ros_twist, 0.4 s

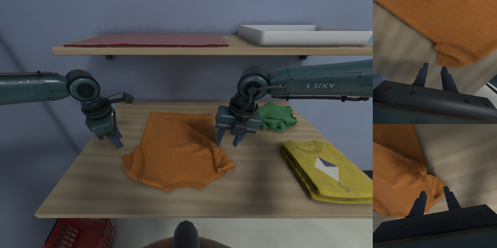R 450 -133 874, 12 8 -99, -12 -99 -10, 43. L 469 231 859, 12 -7 -99, -93 -37 -9, 32. Base. Head 0 38. Camera 115 0 1205, 79 0 -62, 0 -100 0

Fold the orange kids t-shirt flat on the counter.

right_twist: {linear: {x: -0.084, y: 0.051, z: -0.018}, angular: {x: -0.19, y: 0.20, z: 0.26}}
right_gripper: {position: 0.043}
left_twist: {linear: {x: -0.063, y: -0.027, z: -0.024}, angular: {x: 0.13, y: 0.23, z: 0.10}}
left_gripper: {position: 0.032}
cmd_vel: {linear: {x: 0.000, y: 0.000}, angular: {z: 0.000}}
head: {pan: 0.00, tilt: 0.00}
